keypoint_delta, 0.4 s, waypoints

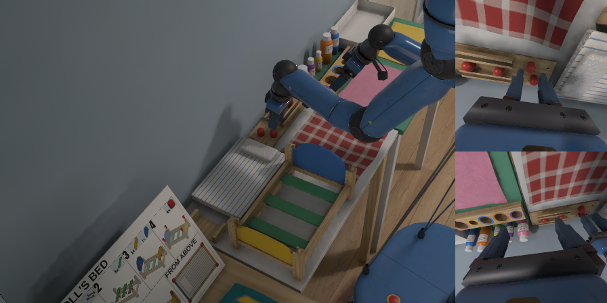R 274 1152 1405, -42 87 27, -55 0 -83, 94. L 50 1235 1304, -14 98 10, -55 0 -84, 32. Base. Camera 1312, -6 72 69, 100 9 0

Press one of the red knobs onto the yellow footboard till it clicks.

R500500500 L493517506 B500500500
